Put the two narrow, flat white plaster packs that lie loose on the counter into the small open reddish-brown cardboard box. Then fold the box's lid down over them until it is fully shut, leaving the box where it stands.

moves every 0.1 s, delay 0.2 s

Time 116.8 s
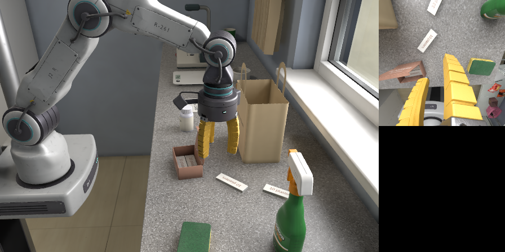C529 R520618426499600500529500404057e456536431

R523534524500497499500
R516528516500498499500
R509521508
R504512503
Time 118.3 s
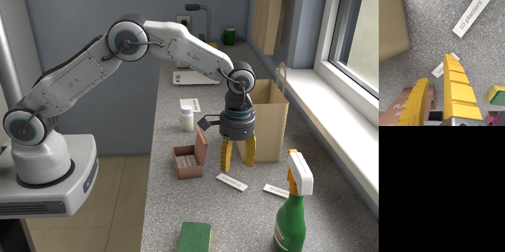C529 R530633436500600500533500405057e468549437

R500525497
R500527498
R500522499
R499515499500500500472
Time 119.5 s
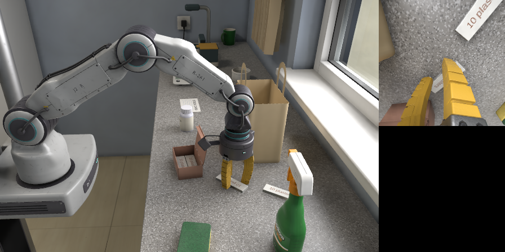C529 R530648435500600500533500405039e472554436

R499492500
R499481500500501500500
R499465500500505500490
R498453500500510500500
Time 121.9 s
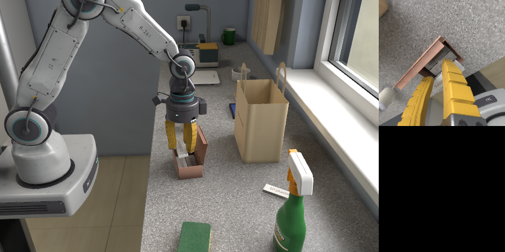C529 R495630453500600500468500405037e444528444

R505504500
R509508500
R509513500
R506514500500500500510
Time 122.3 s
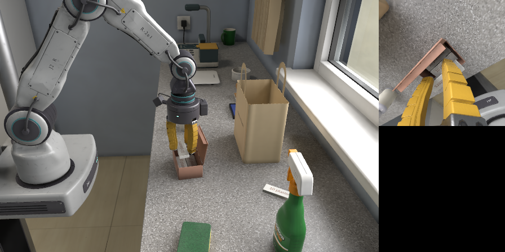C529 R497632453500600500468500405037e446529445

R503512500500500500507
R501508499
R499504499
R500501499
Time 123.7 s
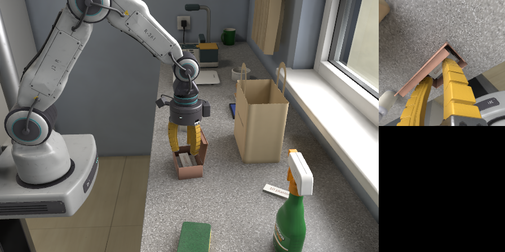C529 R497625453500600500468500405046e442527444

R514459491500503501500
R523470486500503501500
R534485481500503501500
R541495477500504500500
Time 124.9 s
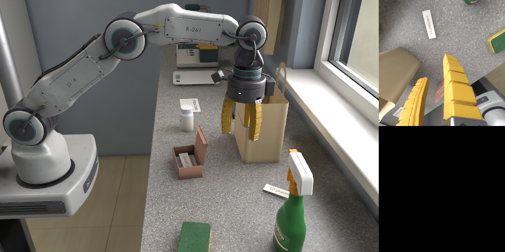C529 R537609431502600500453501412057e471554433

R526539486500503494500
R516538491500502496500
R508533495500502498500
R503524498500501500500
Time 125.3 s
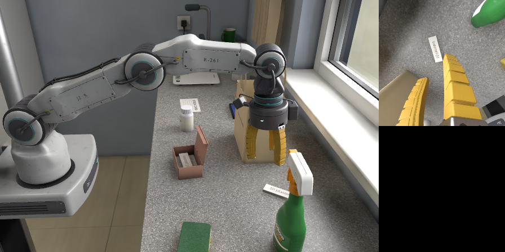C529 R550624424511599499449505414057e478566430

R501514499
R501506499
hold
hold
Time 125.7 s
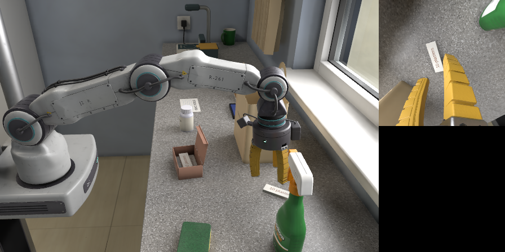C529 R552633423511599499448505415057e479570430

R503509500
R506518499500500499500
R507526499
R506526499500499500500
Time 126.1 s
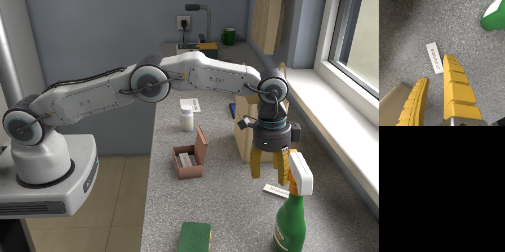C529 R553636423511599499448505415057e480573430

R504522499
R501515499500500501472
R500508499
hold
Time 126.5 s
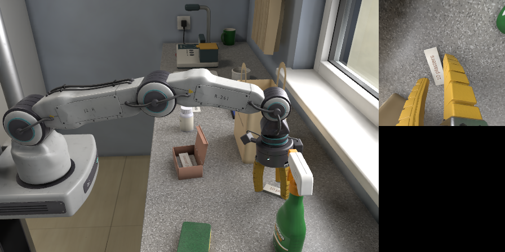C529 R555646423510599499448504415057e483581429

R500501500
hold
hold
hold
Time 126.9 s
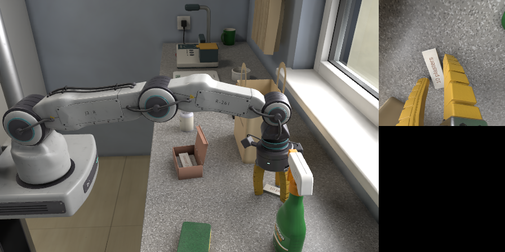C529 R555647422510600499448504415051e483583429

hold
hold
R499501499500500500492
hold
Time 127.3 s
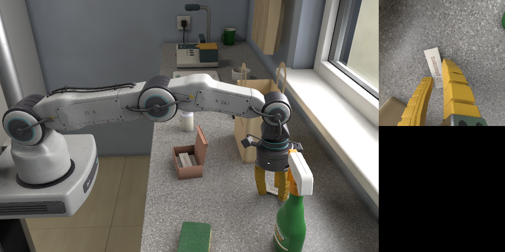C529 R555647423510599499448505415037e483582429

hold
R499502499
R499503499500500501510
R499503500500500501505
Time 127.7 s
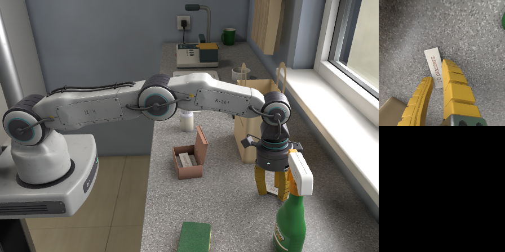C529 R555647423511599499448505415036e483581429

hold
hold
R500502499500500500493
hold
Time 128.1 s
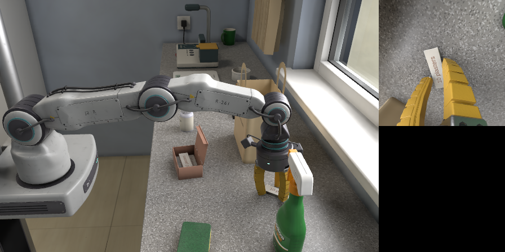C529 R555647423510599499448504415041e483582429

hold
R500502499500500500490
hold
hold
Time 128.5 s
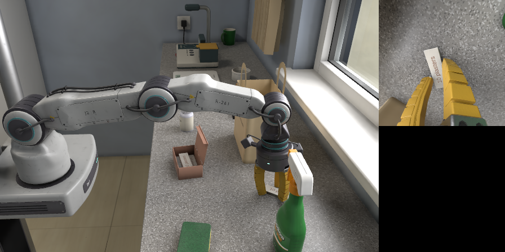C529 R555647423510599499448504415039e483582429

hold
hold
R499503499500500500493
hold
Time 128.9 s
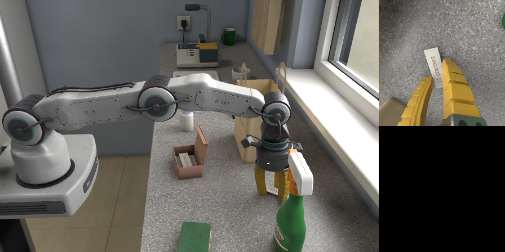C529 R555647423511599499448505415037e483582429

R499503499500500501500
hold
hold
R499494500500499500500
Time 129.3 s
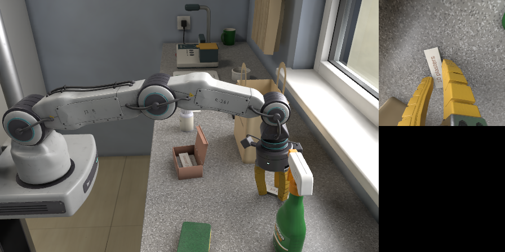C529 R555647423511599499448505414036e483582429

R498483500500497499500
R496468501498487498500
R492456502497476499500
R491463503497476500500
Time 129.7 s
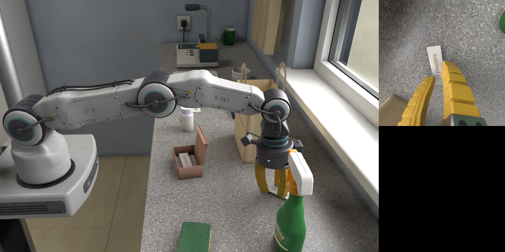C529 R555642423512599499452505412028e481575430

R494483502
R498498501500497501500
R500501500
hold
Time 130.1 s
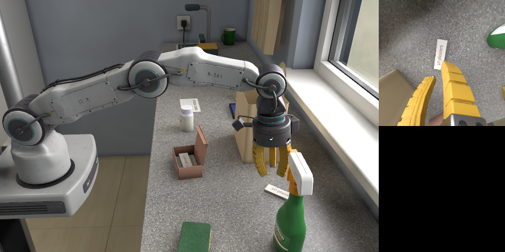C529 R552630424513599499476502403028e478568430

hold
R501506499501505500528
R503512498501512499500
R504515497502517499500
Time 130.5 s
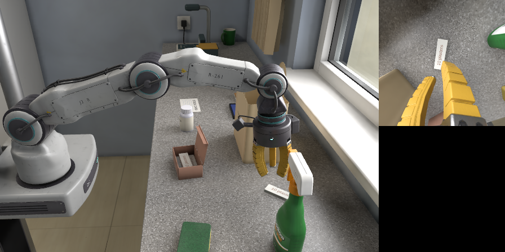C529 R553631424512599499476502403028e479569430

R504515496502519499500
R504516497503519500500
R504515498502518500500
R502516498502512501500
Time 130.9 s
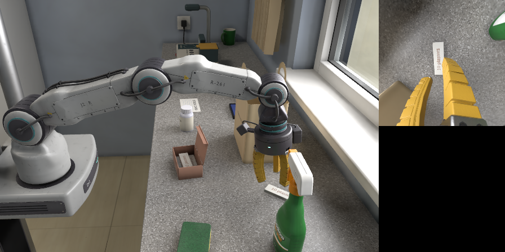C529 R555638423513599499449505414056e481574430

R501516498501506501500
R501514499
R500510499500500501472
R499506500
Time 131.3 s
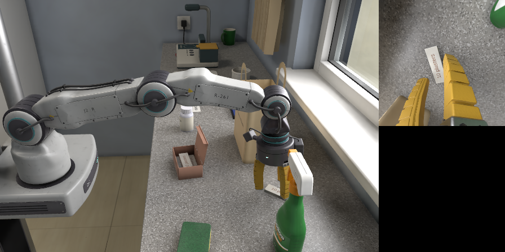C529 R555645422511599499439506421057e482581429

R499504500
R494501500500500503500
R488501501501500505500
R484500501501500507500
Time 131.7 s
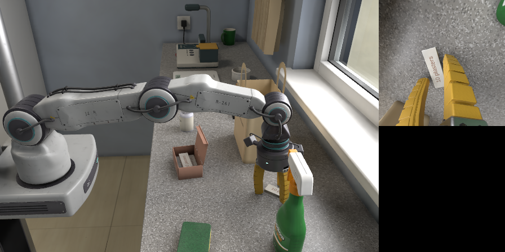C529 R555647422510600499439505421050e483584429

R482500501501500507500
R482502501
R481504502500500502495
R483504501
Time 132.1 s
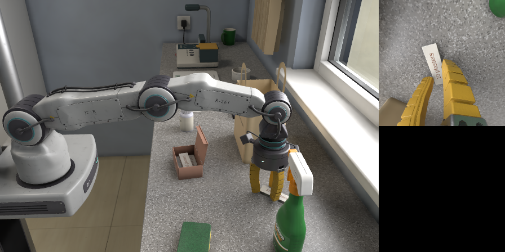C529 R548646423502600500439501421032e482577429

R487504501
R492504500
hold
R498504500500500501490
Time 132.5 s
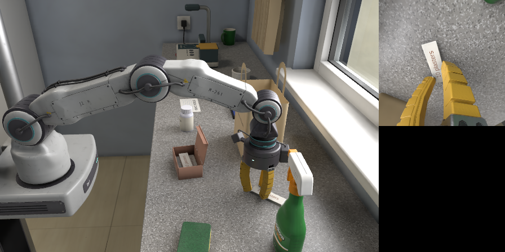C529 R544646423501600500439501421029e479568430

R498504500500500501490
R498505500500500501504
R499505499500500501507
hold
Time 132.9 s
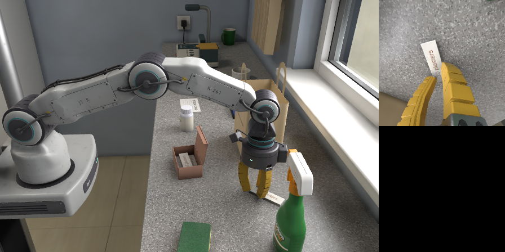C529 R543646423501600500439501421022e479568430

hold
R500497500
R503490498500500500517
R511489492
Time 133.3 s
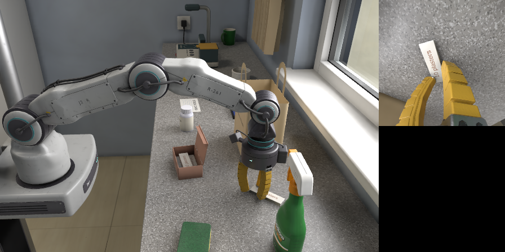C529 R543646423500600500439500421030e479568430

R516493486500500499526
R512497489
R504499496
hold
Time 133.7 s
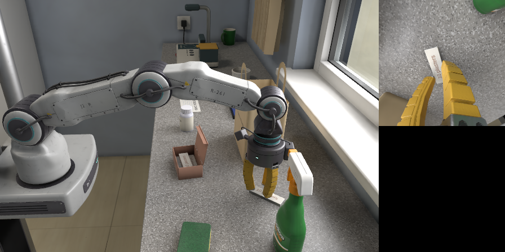C529 R548643419501600500439501421042e481577428

hold
hold
R500500500
R500505500500501501500
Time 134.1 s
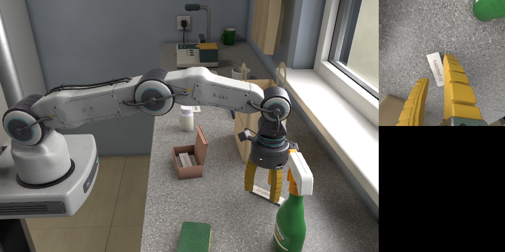C529 R548643419501600500439501421058e481577428

R499510500
R499511499
R500508499500500500471
R500505499
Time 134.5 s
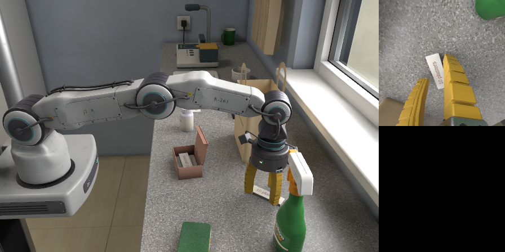C529 R548646420500600500438500421058e482580428

R500503500
R499501500
hold
hold
